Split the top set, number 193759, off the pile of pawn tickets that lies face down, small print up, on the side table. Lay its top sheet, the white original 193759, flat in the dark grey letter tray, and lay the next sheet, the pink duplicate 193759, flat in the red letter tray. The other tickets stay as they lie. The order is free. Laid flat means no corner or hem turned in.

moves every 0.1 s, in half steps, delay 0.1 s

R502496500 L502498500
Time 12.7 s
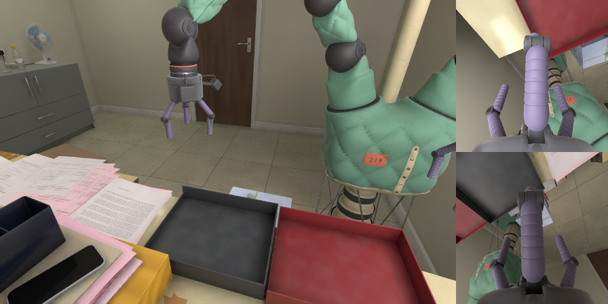C529 R476564399500600500404500529102e534457446 L606568338500600500404500529102e663454378

hold
R498500500500504502500
R492506500499508504500 L503496503
R482512498496516507500 L503496503
R472520496493522511500
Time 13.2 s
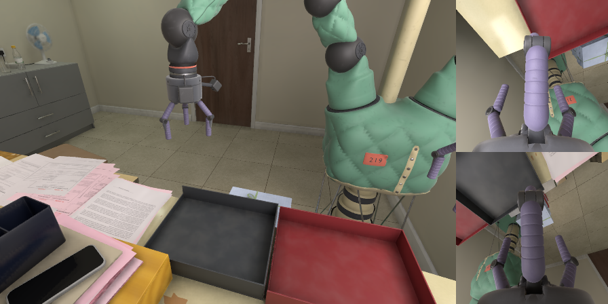C529 R475565399499600500405499531102e534457446 L606569338500600500404500529102e663454378

R461526491491530514500
R453532489490538516500
R443538489488544518500
R439544488483548519500
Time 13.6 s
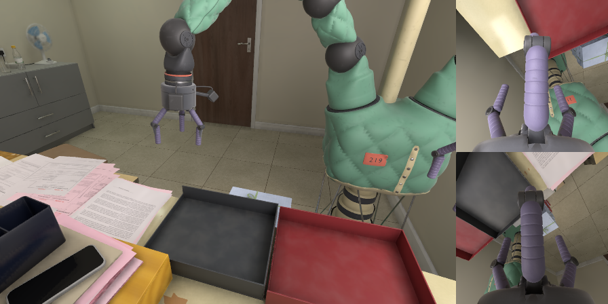C529 R468570397492600496412494547102e531460445 L606568338500600500404500529102e663454378

R434548485479554522500
R430550484474558523500
R428552484468560522500
R426552483465562521500
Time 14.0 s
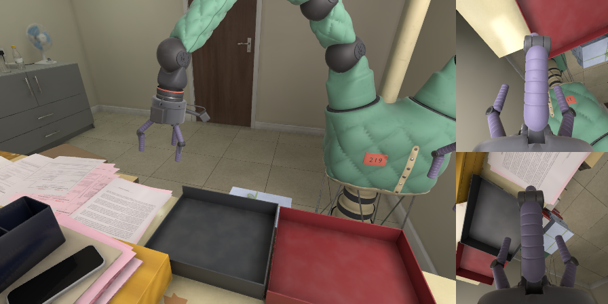C529 R457578395479597490431492572102e527465443 L606568338500600500404500529102e663454378

R426552481459564519500
R428550482455564518500
R435548479451562516500
R441546480448560513500
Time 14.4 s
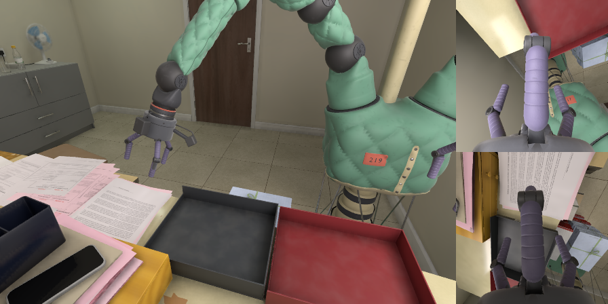C529 R444589391462590478464508593102e522476442 L606568338500600500404500529102e663454378

R447544482445556508500
R453540481441554505500
R458536484440550503500e475558502
R467534484441546499500e477556503
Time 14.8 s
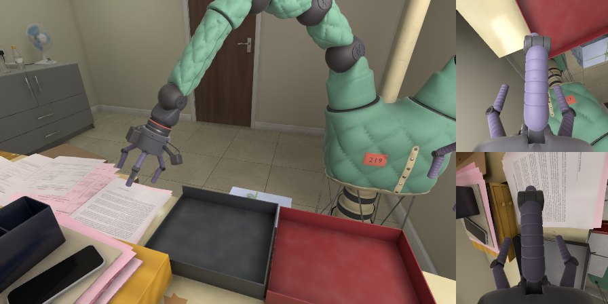C529 R436595388452581467490532594102e519483442 L606568338500600500404500529102e663454378

R473528486443540497500e481554504
R481526485444536493500e485554505
R487520487448532492500e491550504
R492518490453528491500e489550502
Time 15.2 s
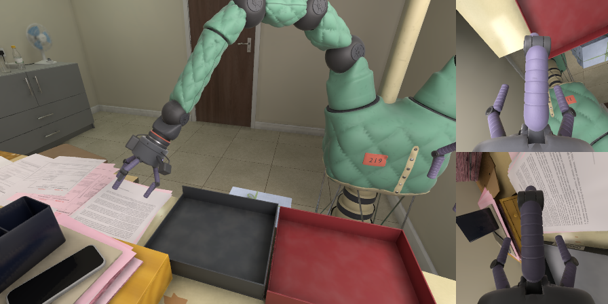C529 R432601385444570455511560579102e516491443 L606569338500600500404500529102e663454378

R494514490457522492500e491540504
R497512493462518494500e493536505
R501510496469514493500e493536503
R502504498477510495500
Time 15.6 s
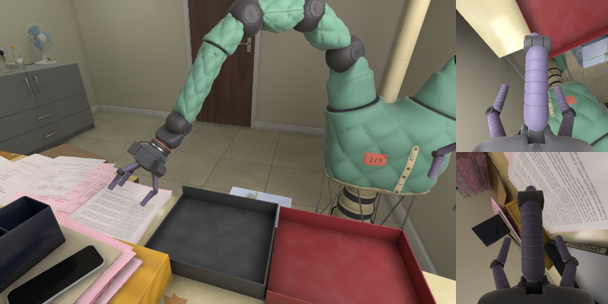C529 R430604384441561447524575561102e515498444 L606569338500600500404500529102e663454378

R502498498482506496500
hold
hold
hold
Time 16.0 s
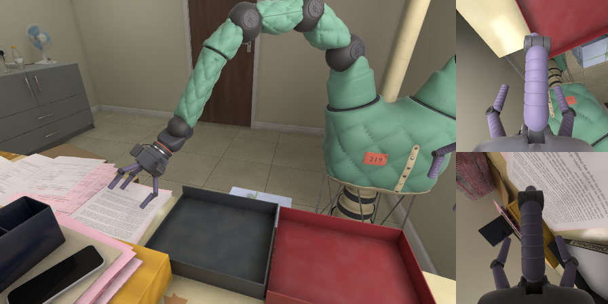C529 R431605383441558444528580553102e514500444 L606569338500600500404500529102e663454378

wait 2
R502496500
R502502492
R499512477
R495522460
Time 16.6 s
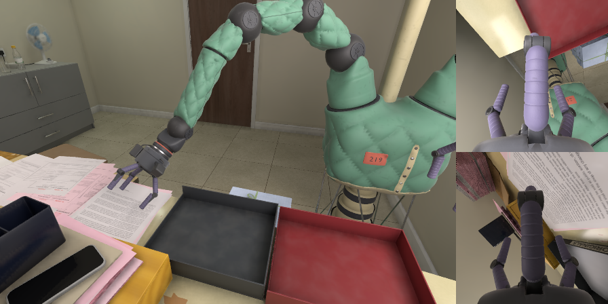C529 R430605383441558443528580553102e514501444 L606568338500600500404500529102e663454378

R492534447
R494540447
R496540462
R499534479
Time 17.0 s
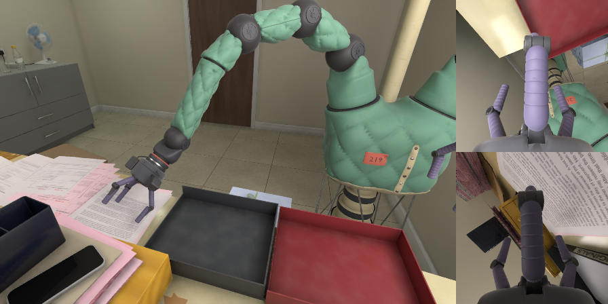C529 R429611375441558444528580553102e513507440 L606569338500600500404500529102e663454378

R502530490
R503522497
hold
hold
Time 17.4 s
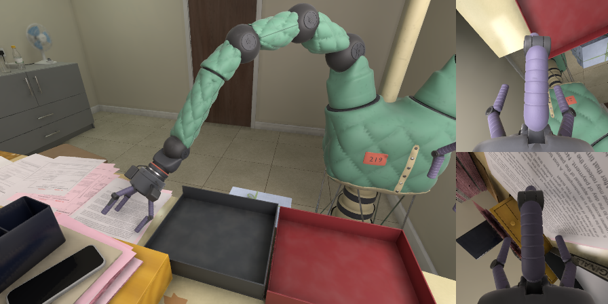C529 R428616373441557443528580553102e513513437 L606568338500600500404500529102e663454378

R503500503
hold
hold
R497496505492510492500
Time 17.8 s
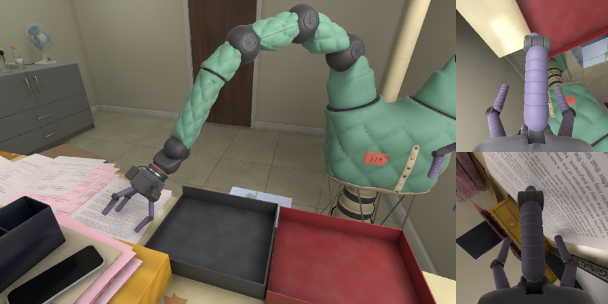C529 R429617373441558443528580553102e513514437 L606568338500600500404500529102e663454378

R492492506481518483500
R486492507475526476500
R487490505473526475500
R492494506480520481500
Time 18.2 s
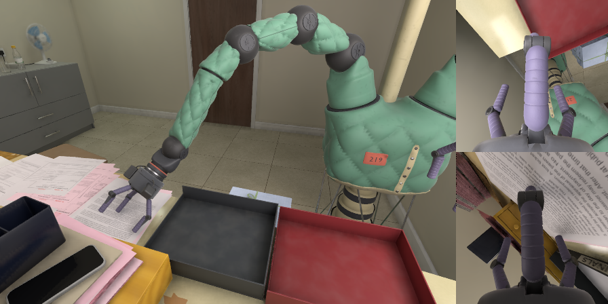C529 R427616374441558444540582542102e512514437 L606568338500600500404500529102e663454378

R498494510
R504494517
R509496525
R512496529
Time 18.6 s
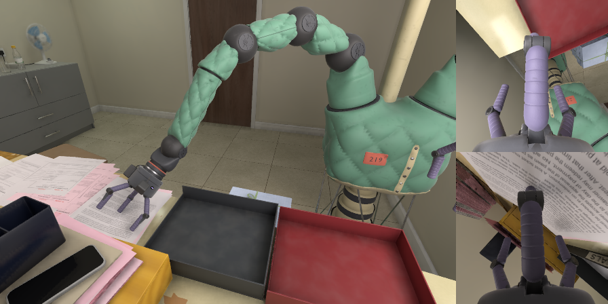C529 R426616375441557444547582533102e511514438 L606568338500600500404500529102e663454378

R510494529
R508494520
R506496512
hold
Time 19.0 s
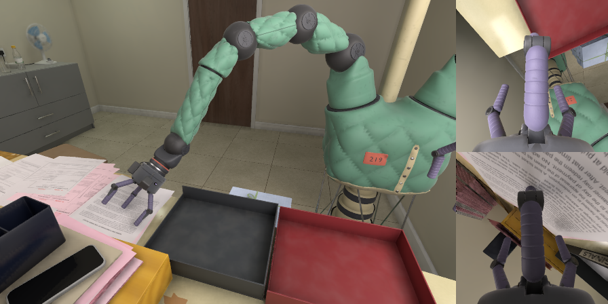C529 R428616379441557444547582533102e511512440 L606568338500600500404500529102e663454378

hold
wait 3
R503492503
R503490503
hold
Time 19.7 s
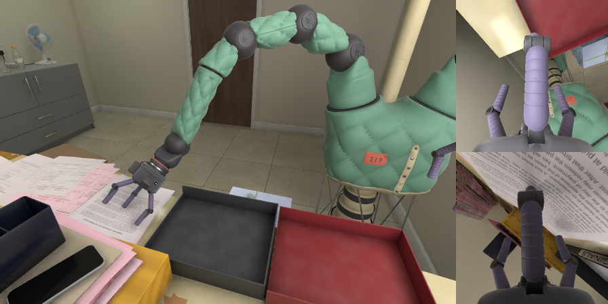C529 R428616380441557444547582533102e511511441 L606568338500600500404500529102e663454378

R504494501
R504496501
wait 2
R507496514
R510496527
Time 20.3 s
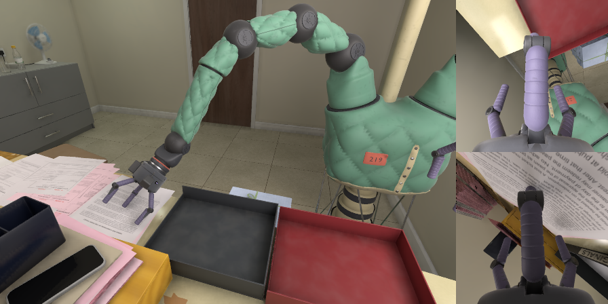C529 R428616380441557444547582533102e511511441 L606568338500600500404500529102e663454378

R513496540
R515496544
R515494544
R515496540
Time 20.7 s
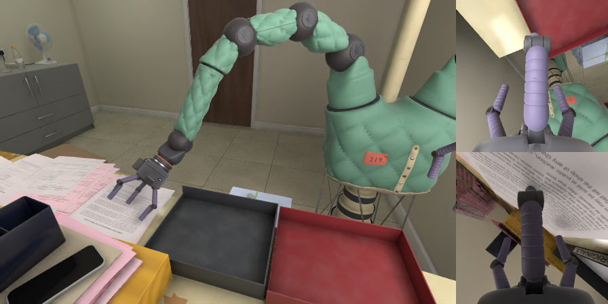C529 R429616385441557444547582533102e511509444 L606568338500600500404500529102e663454378

R512496529
R506496518
hold
hold
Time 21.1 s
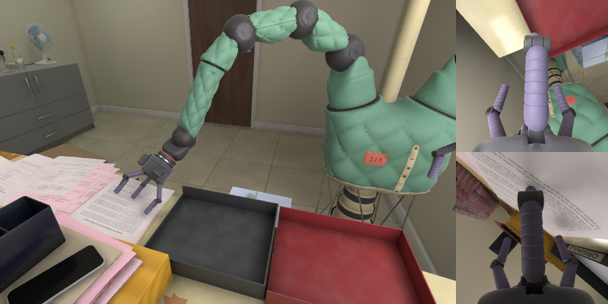C529 R431616390441557444547582533102e511508446 L606568338500600500404500529102e663454378

hold
R496486483
R490476461
R481468430
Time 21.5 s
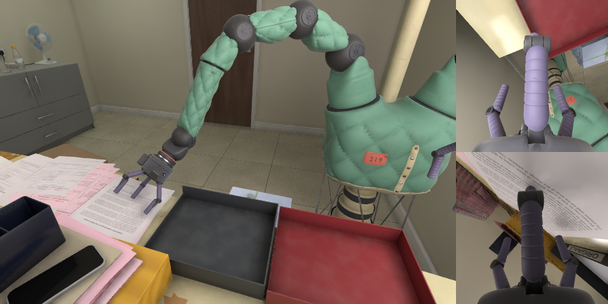C529 R431615389441557444547582533102e511508446 L606568338500600500404500529102e663454378

R477472413
R476484408
R476496417
R487514442
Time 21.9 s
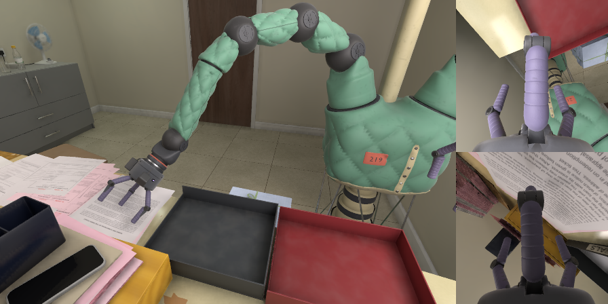C529 R426612375441558444547581533102e511509440 L606569338500600500404500529102e663454378

R493522470
R501518494
R505508507
R508498520
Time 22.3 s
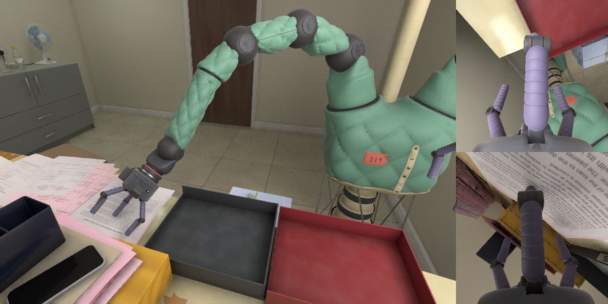C529 R425615370441558444548581533102e511515435 L606569338500600500404500529102e663454378

R512498529
R512498536
R512496538
R514496538
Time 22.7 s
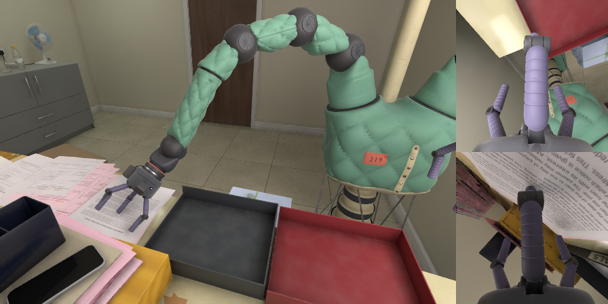C529 R426616374441557444547582533102e511513437 L606568338500600500404500529102e663454378

R514496536
R510496527
hold
hold
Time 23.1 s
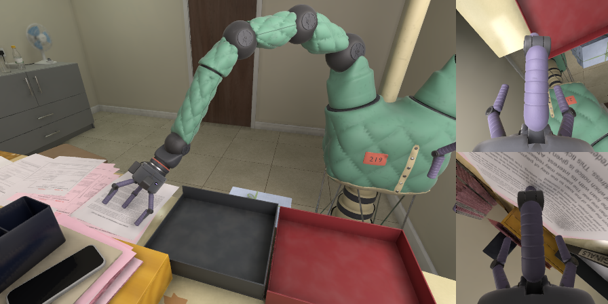C529 R428616379441557444547582533102e511511440 L606568338500600500404500529102e663454378

hold
R505494513
R509494525
R513496534
R512498536
